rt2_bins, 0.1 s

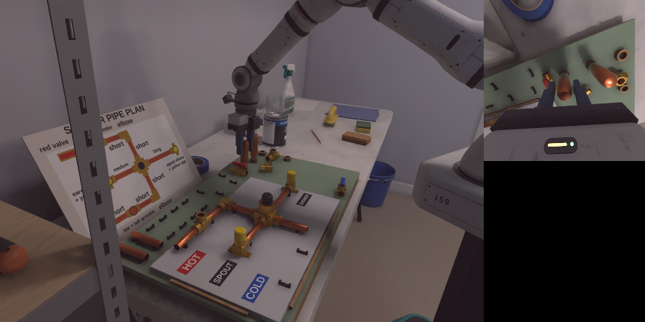R 299 -587 112, 0 0 -100, -96 -28 0, 36. Base. Camera 832 246 509, -49 -77 -40, -85 52 3

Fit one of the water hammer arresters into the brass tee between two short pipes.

0 128 128 128 128 128 128 255 128 128 128
